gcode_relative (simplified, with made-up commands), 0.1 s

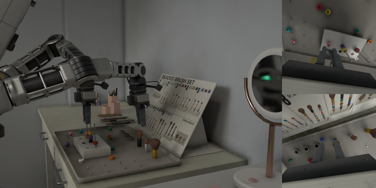R 585 -1 847, 10 0 -99, 2 -100 0, 29. L 376 56 858, 0 0 -100, 11 -99 0, 19. Base. Camera 227 -1116 1147, 30 94 -16, 95 -30 0

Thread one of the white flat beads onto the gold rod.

T1 G91 G1 X-0.6 Y9.8 Z-13.8 A0.1 B-0.6 C0.0 S28.8
T2 G91 G1 X0.7 Y0.1 Z-11.9 A0.0 B0.0 C0.0 S12.2
